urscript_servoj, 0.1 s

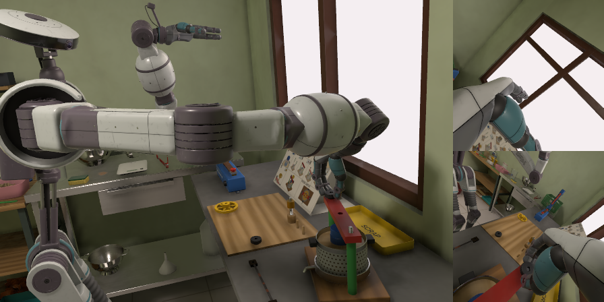R joints 96 54 -94 63 128 -81 -90, 734 -433 214, 1 0 -100, -7 100 0, 26, tips 22 35 153, 34 81 155, 9 81 155. L joints 74 16 -16 134 17 -110 112, 610 95 720, 71 -68 -17, -69 -72 3, 119, tips 21 14 152, 30 -130 154, 6 -130 154. Torso joints 556. Base. Camera 109 -1245 631, 35 90 -26, 92 -38 -11
servoj([1.6790, 0.9482, -1.6324, 1.1031, 2.2407, -1.4165, -1.5762]) # right
rq_move(199) # right
set_thumb([0.022, 0.035, 0.153]) # right
set_index([0.034, 0.081, 0.155]) # right
set_middle([0.009, 0.081, 0.155]) # right
servoj([1.2943, 0.2869, -0.2869, 2.3381, 0.3024, -1.9138, 1.9476]) # left
rq_move(0) # left
set_thumb([0.021, 0.014, 0.152]) # left
set_index([0.030, -0.130, 0.154]) # left
set_middle([0.006, -0.130, 0.154]) # left
set_torso([0.556])
set_base([0.000, 0.000, 0.0000])

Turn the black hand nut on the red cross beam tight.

servoj([1.6761, 0.9781, -1.6279, 1.1450, 2.2323, -1.3515, -1.4893]) # right
rq_move(231) # right
set_thumb([0.023, 0.049, 0.149]) # right
set_index([0.033, 0.073, 0.153]) # right
set_middle([0.008, 0.072, 0.151]) # right
servoj([1.2960, 0.2857, -0.2892, 2.3388, 0.3010, -1.9159, 1.9485]) # left
set_thumb([0.021, 0.013, 0.152]) # left
